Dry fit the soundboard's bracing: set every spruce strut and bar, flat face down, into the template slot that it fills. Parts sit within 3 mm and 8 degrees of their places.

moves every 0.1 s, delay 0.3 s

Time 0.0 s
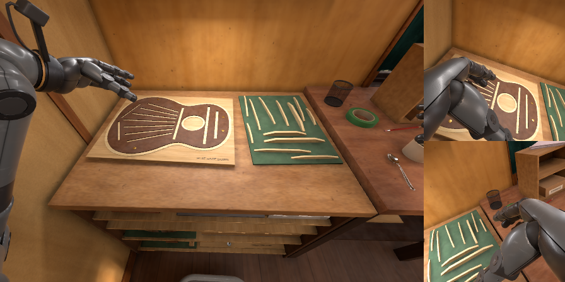C547 R611559316443565550568504573096t517487622i529606624m506607625r482607621e617573197 L451551342574563524541486410096t517513622i529394624m506393625r482393621e390592265 E503547

hold
R500497500 L500498500
R500491500e500492500 L500492500e500492500
R500484500e500483500 L500484500e500483499
R500478500e500478500 L500477500e500477501
R500473499e501476502 L500472499e499475504
R500475500e501477501 L500475500e500477503
R500478500e500479500 L500479500e500479500
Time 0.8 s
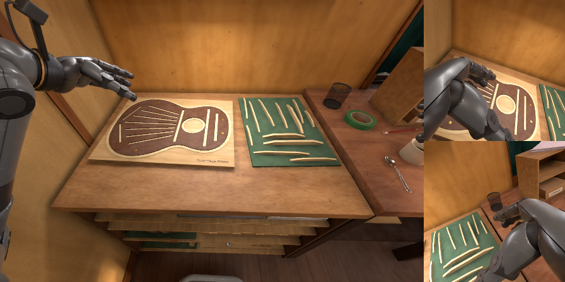C547 R611559316443565550568504573096t517487622i529606624m506607625r482607621e617573197 L451551342574563524541486410096t517513622i529394624m506393625r482393621e390592266 E503547

R500480500e500479500 L500480500e500479499
R500479500e500479500 L499478500e500478500
R500479500e500479500 L499479500e500479500
R500481500e499480499 L500481500e500481498
R500487500e498483497 L500487500e501485495
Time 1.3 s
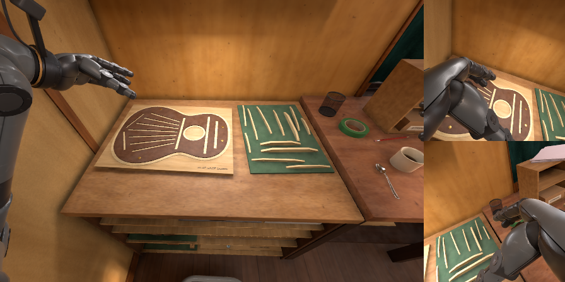C547 R611558316443565549568504573096t517487622i529606624m506607625r482607621e618573197 L452550342574563523541486410096t517513622i529394624m506393625r482393621e390592267 E503547

Le501493496
hold
hold
hold
hold
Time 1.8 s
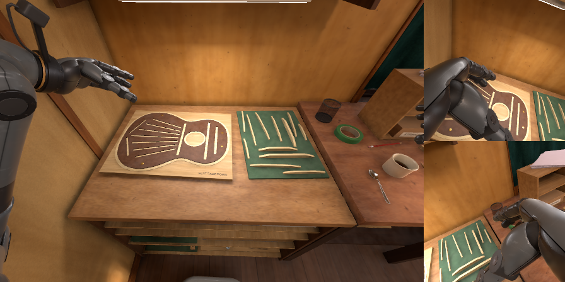C547 R611560316443565550568504573096t517487622i529606624m506607625r482607621e617573197 L451552342574563523541486410096t517513622i529394624m506393625r482393621e390592265 E503547

B500500499
B498500493
B495500482
R500499499 B492500468
R501499497 L502499498 B489500456
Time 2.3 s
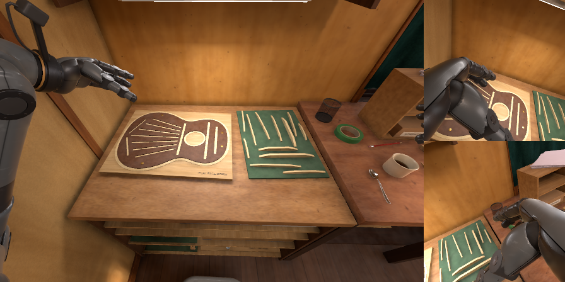C547 R611559316443565550568504573096t517487622i529606624m506607625r482607621e617573197 L451551342574563523541486410096t517513622i529394623m506393625r482393621e390592265 E503547

B486501447
L502499499 B484501439
R501499498 B482501432
B480501427
B479502422
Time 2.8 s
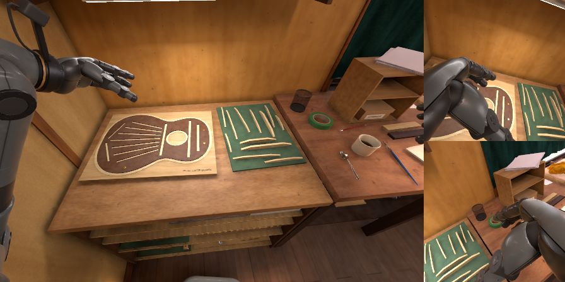C547 R611559315443565549568504573096t517487622i529606624m506607625r482607621e618573200 L452552342574563523541486410096t517513622i529394623m506393625r482393621e389592264 E503547

B479502421
R500500499 B480502422
B480502426
B481501430
B483501437
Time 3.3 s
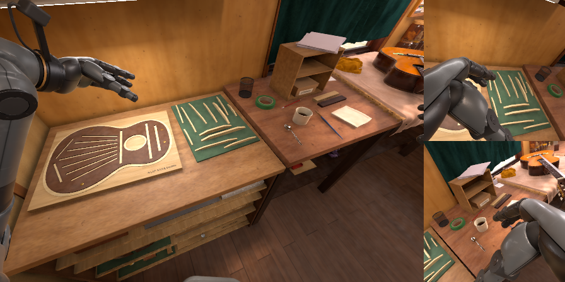C547 R611559315442565550568504574096t517487622i529606623m506607625r482607621e617573201 L452551342574563523541486410096t517513622i529394623m506393625r482393621e388592264 E503547

B485501444
B487501452
R499500502 B490501464
L499500501 B494501476
L498500501 B497500488
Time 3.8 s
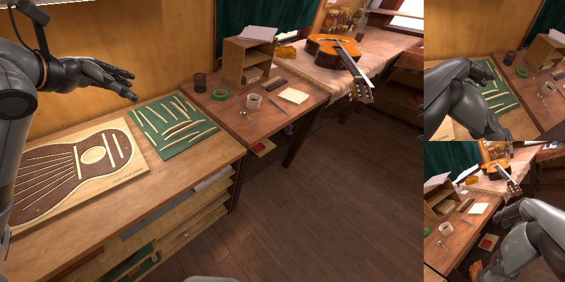C547 R611559315442565550568504573096t517487622i529606623m506607625r482607621e617573200 L452551342574563524541486410096t517513622i529394623m506393625r482393621e389592265 E503547

R498500503 L497501501 B503500495
B514500493
L500501502 B528500484
B540499473
R502503506 B550499466
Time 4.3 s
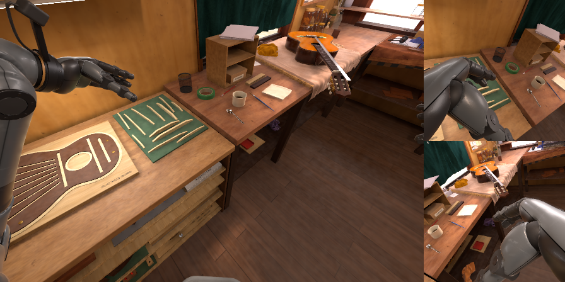C547 R611559316443565550568504573096t517487622i529606624m506607625r482607621e617573197 L451551342574563524541486410096t517513622i529394623m506393625r482393621e390592266 E503547

B558498463
L502500502 B562498463
B562498462
R501500499 B558498465
B551498469
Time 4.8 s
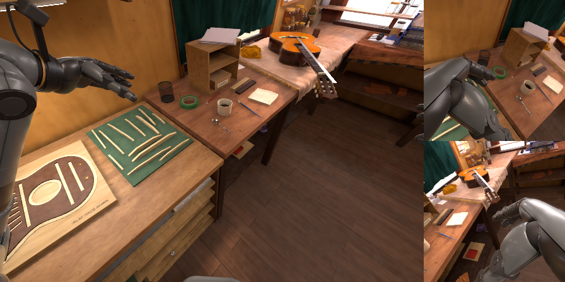C547 R611559315443565550568504573096t517487622i529606624m506607625r482607621e617573195 L452551342574563524541486410096t517513622i529394623m506393625r482393621e389592260 E503547

B543499475
R500499497 B530499484
R498498497 L498498495 B517500492
hold
hold
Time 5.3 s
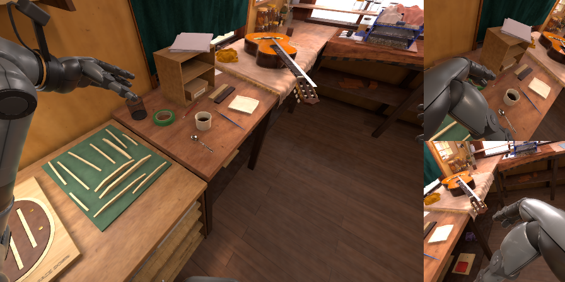C547 R611560315442565549568504573096t517487622i529606623m506607625r482607621e617573194 L452552342574563523541486410096t517513622i529394623m506393625r482393621e389592262 E503547

hold
hold
hold
E502500
E516500
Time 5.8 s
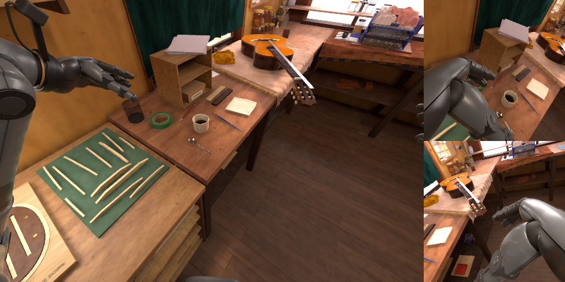C547 R611559316443565550568504573096t517487622i529606623m506607625r482607621e617573198 L451551342574563524541486410096t517513622i529394623m506393625r482393621e390592267 E503547

E543501
E577502
E609503
E631503
R500500500 E640503
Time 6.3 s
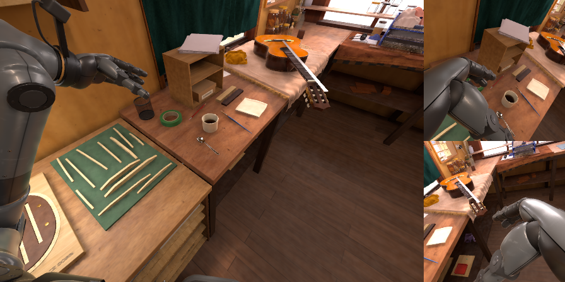C547 R619559304448565555575504566096t517487622i529606623m506607625r482607621e614573186 L463551347576563516531486406096t517513622i529394623m506393625r482393621e394592277 E508547

E636503
E619502
E590502
E555501
hold
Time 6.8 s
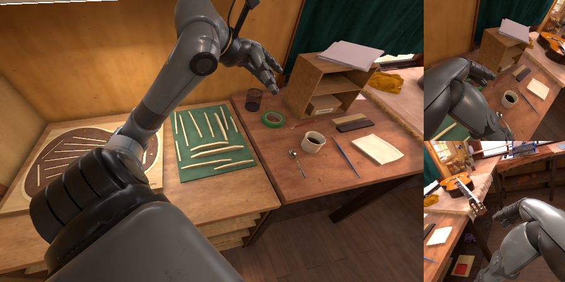C548 R639559211495565576600504503096t517487622i529606623m506607625r482607621e559572123 L546551343569563464464486408096t517513622i529394623m506393625r482393621e448591333 E548548

hold
hold
hold
hold
hold
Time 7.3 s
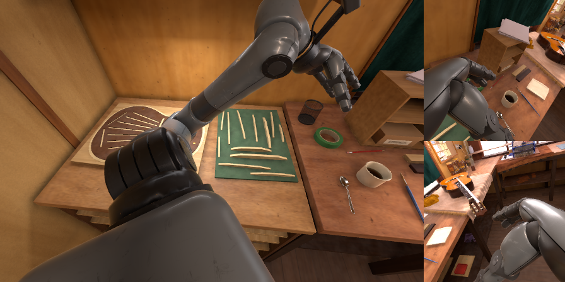C548 R630559177514565575598504478096t517487622i529606623m506607625r482607621e531572112 L573551328557563448442486419096t517513622i529394623m506393625r482393621e476591343 E562548

hold
Lr500502500
Lr502520501
Lr504551488
Lr505562459
Lr503544450
hold
Lr500502485
Lr500501494
